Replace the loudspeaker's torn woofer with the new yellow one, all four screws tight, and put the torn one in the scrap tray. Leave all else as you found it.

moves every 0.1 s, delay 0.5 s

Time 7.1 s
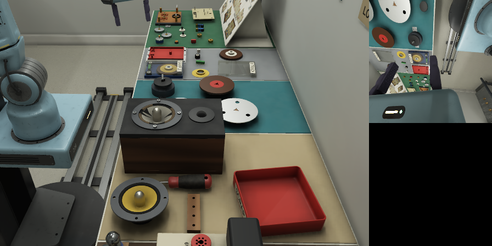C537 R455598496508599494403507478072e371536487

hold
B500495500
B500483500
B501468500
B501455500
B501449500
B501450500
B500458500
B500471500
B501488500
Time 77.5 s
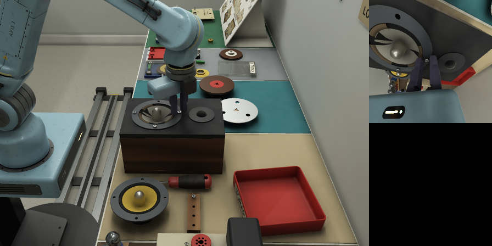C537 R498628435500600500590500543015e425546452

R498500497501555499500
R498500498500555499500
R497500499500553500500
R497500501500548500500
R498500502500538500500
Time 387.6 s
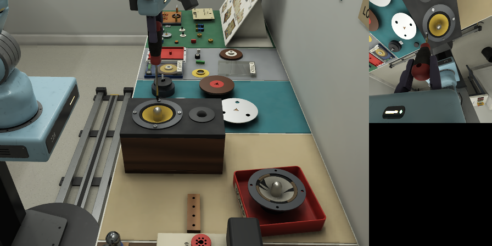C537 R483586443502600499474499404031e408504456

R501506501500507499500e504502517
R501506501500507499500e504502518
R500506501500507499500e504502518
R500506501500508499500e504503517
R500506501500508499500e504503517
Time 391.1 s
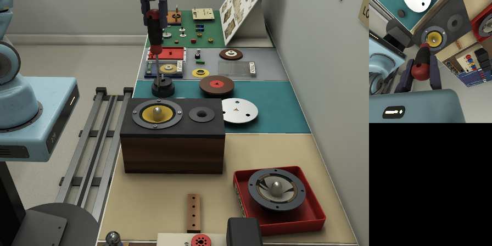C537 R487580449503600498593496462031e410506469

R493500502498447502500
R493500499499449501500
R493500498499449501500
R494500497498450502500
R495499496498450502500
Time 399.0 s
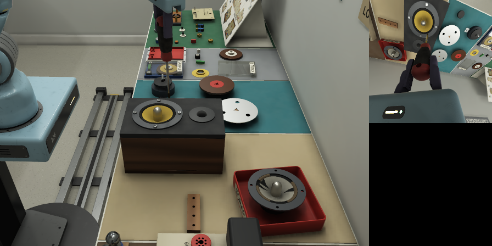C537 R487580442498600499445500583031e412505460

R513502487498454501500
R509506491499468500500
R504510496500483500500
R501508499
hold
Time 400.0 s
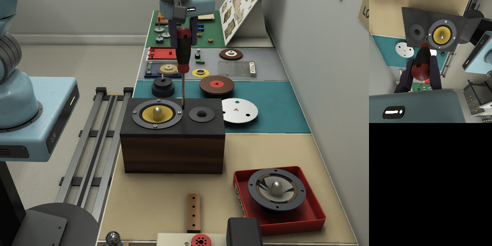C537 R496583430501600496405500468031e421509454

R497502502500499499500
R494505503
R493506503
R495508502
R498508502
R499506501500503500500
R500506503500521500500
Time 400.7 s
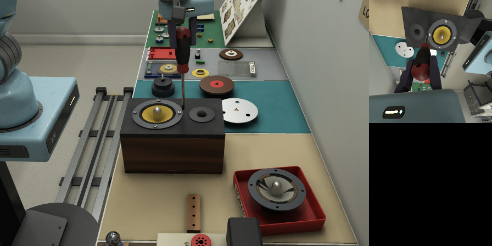C537 R495584431502600496406501467031e420508454

R499506505500539500500
R499506507500549500500
R500506507500552500500e506503513
R501506507500552500500
R503506507500554500500
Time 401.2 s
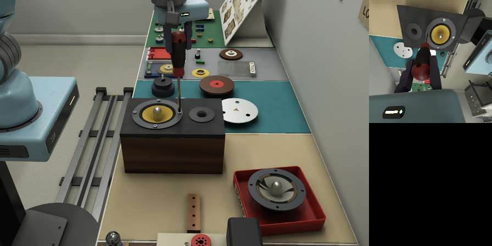C537 R493586432502600496404501472031e419508455

R504506506500555500500
R506506505500555500500
R507506505500557500500
R507506503500559500500e514508515
R508506501500560500500e516509517
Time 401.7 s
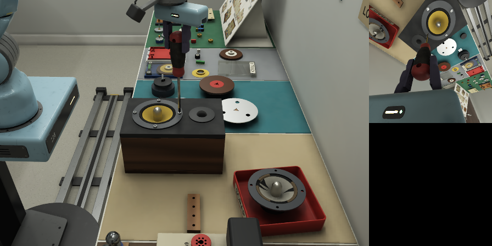C537 R493586435498600496420501559031e421509460

R509506500500561501500
R509506498500561501500
R507507496500561500500
R505506495500557500500
R504507497500536501500
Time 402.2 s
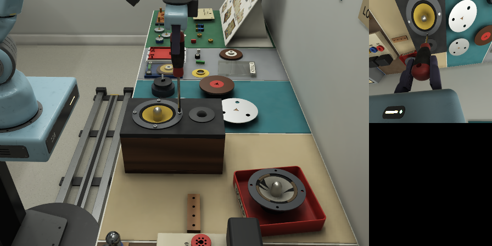C537 R496586438496600500511500599031e425511465

R502507499500513501500
hold
hold
R501507497501524501500e508508510
R502507494501549500500e514513518
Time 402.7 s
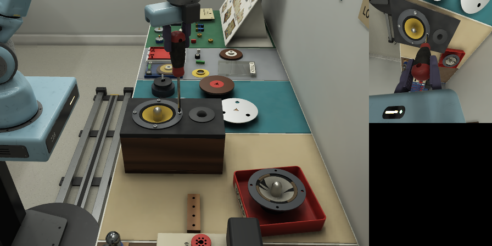C537 R500586436498600504592500539031e432515473

R502506493500558501500e515515521
R500506493500558501500e515517522
R498506492500559500500e516519523
R497506493500555500500e516520524
R498506496500536501500
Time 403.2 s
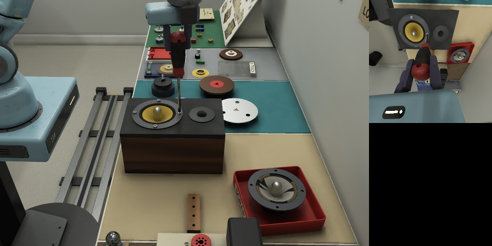C537 R500587435500600505599500512031e434517475

hold
hold
hold
R497506498500527500500
R495506496500547500500
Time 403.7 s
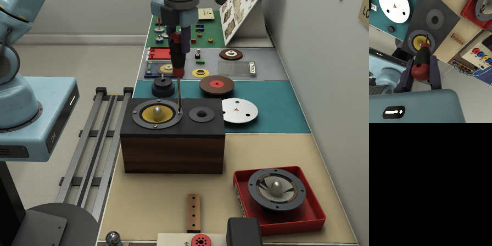C537 R500587431504600504564500423031e441525486

R497506498499535501500
R499506500499515501500
hold
hold
R501504500500499501500
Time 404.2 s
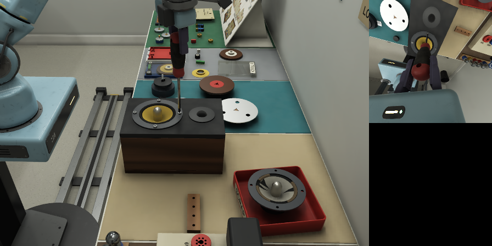C537 R499587431505600503540501408031e442528489

R502501501500494501500
R502496501500492500500
R501491502500490500500
R501485503500480500500
R500483504499467500500
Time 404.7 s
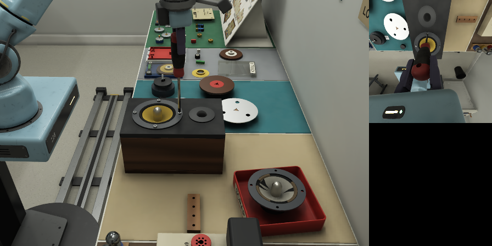C537 R499587430505600502521500402031e445531492

R497488506499457500500
R493496508498451500500
R490499509498449500500e475480486
R488499509498448500500
R487500508498448500500
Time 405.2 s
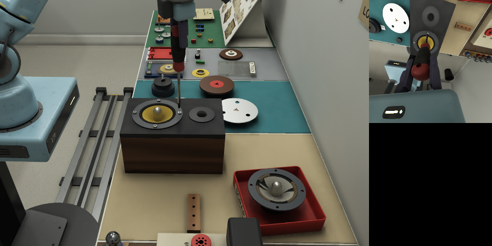C537 R500582431504600502546500411031e442527489

R486500507498448500500
R484500506497448500500
R484500505497448500500
R482500504498447501500
R482500501498447501500e478490484
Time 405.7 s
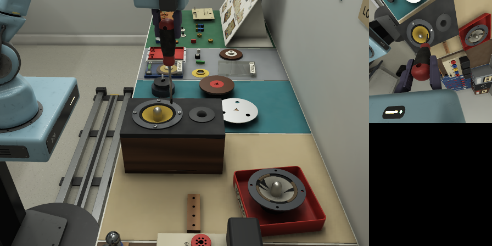C537 R495580436503600502599497485031e428515481

R482500500498447501500e479492486
R482500499498447501500e479493486
R483500496497447501500
R484500495497448501500
R485500495498448501500
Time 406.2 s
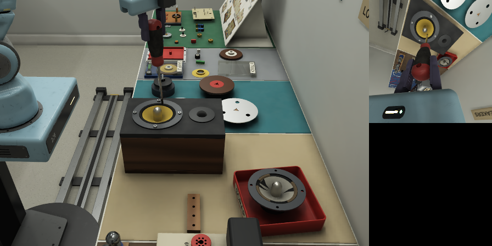C537 R486580438502600500567498574031e414507470

R486499493498447502500
R487499492498449502500
R489500493498450502500
R491500493498450501500
R493499493498449502500
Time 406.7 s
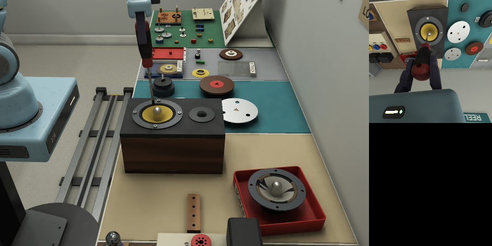C537 R477581437502600498475503597031e403503462

R495500493498451502500
R496501494499452502500
R497504495499464502500
R498509498500481501500
R500509500500492500500
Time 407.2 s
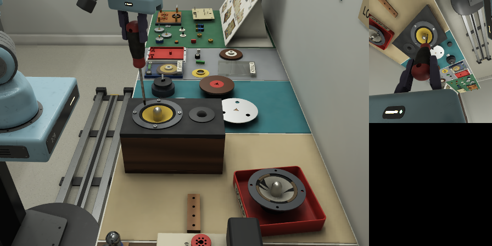C537 R471580433502600496406503535031e397502457

hold
hold
hold
hold
hold
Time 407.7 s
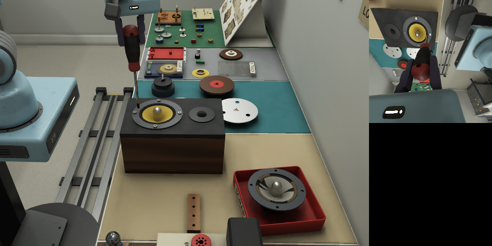C537 R469583431502600496404500474031e396502456

hold
R497501502
R494503503
R493505503
R495507503500500501500
R497508502
R499507501500503500500
R499504502500520500500
R499505505500538500500
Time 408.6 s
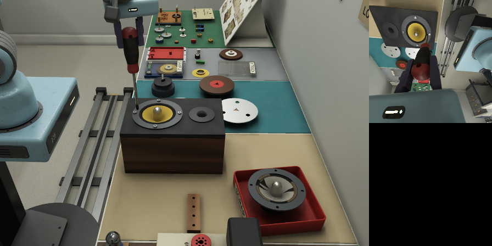C537 R468584431502600496404501473031e395502456

R499505506500546500500
R499505506500549500500
R501504507501551500500
R502504507500551500500
R503504507500552500500e509501508
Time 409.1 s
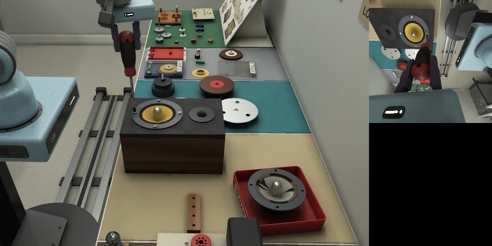C537 R466587432501600496401500485031e395502456

R505504505501553500500
R506504505501555500500
R507504504501555500500
R507504502501556500500
R508504501501558500500
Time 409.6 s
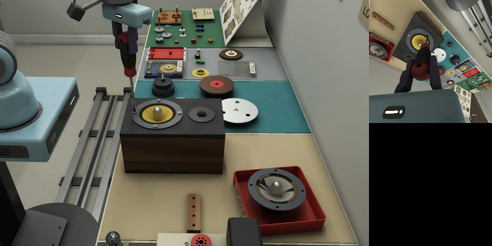C537 R466587436497600496427501568031e396502457

R508504499500558500500
R508504498500558500500
R507504496501558500500e511503511
R505504496501548500500e509503511
R503504498500527500500
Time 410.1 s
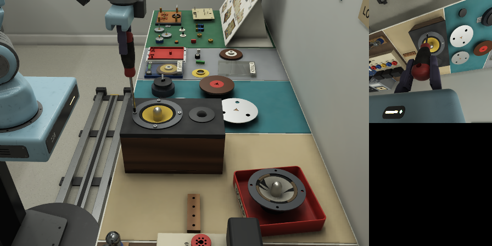C537 R469587438496600501518500598031e401503461

R501504499500510500500
hold
hold
R501504498500520500500
R502504495500539499500
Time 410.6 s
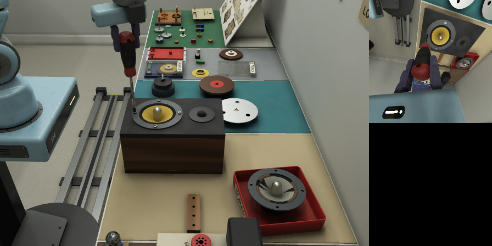C537 R473587437498600504593500537031e405504465

R502504494500548499500
R501504493500548500500
R500504493500548500500e508504515
R498504493500546499500e507504517
R498504496500530499500
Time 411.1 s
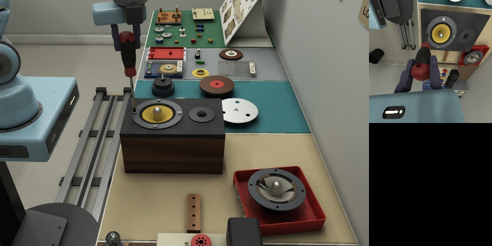C537 R473587436499600504598500520031e406504466

R500504499500512500500
hold
R500504500499503500500
hold
hold
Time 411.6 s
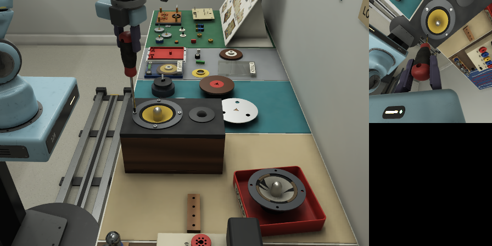C537 R473587433502600504580500440031e408505471

R501502500500498500500
R501500501500493500500
R501494502500491500500
R500488501500489500500
R499485496501477500500
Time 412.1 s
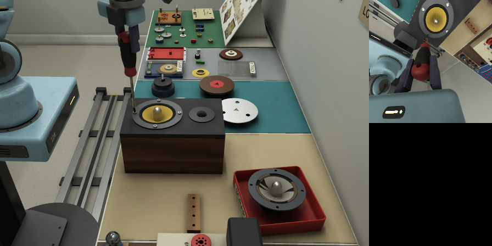C537 R473587433503600503575500433031e409506472

R498485489502464499500
R496491481502461498500
R494498477503463498500
R494502475503463498500
R493502474503463497500
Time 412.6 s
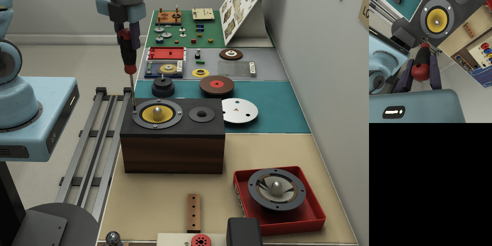C537 R474584433502600504582500443031e407505470

R492502474503463497500
R492502473503463496500
R492502473503464495500
R490502472504464495500
R491503471504463495500
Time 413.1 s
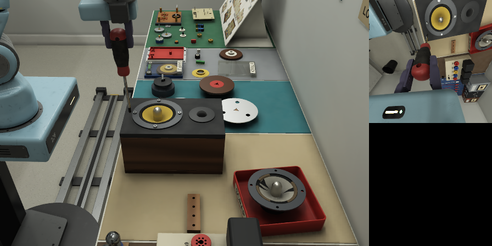C537 R471581423502599510600498507031e407504462

R493506470504463495500
R493508471504463495500e519508483
R498516473504464497500
R507533478505463502500
R516548487505468509500
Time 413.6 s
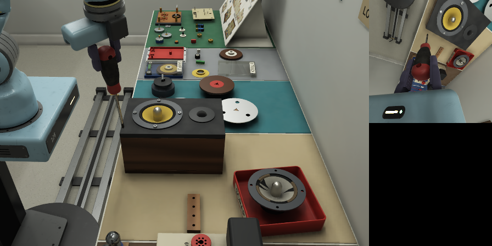C537 R467582409501598517573487568031e412505454

R523555502504481514500
R524554511501491516500
R520546512500496513500e544535503
R513533509500498509500
R506521506500499505500
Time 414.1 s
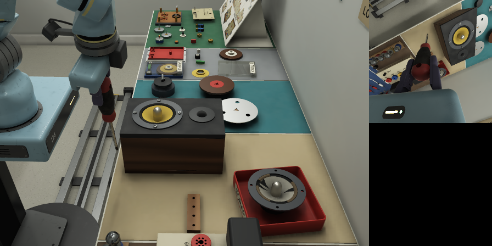C537 R465590394491597524513477596031e426512443

R503514504
R501511503
R500508503
hold
hold
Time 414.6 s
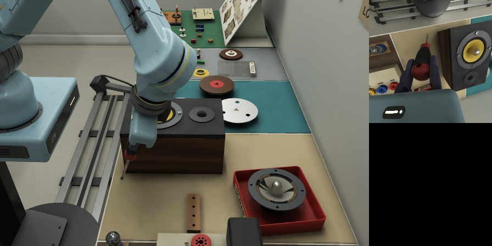C537 R476616397464590524499474596031e450530441

R500500500
hold
R503501500500500499500
R509502501500500498500
R516506502500501496500
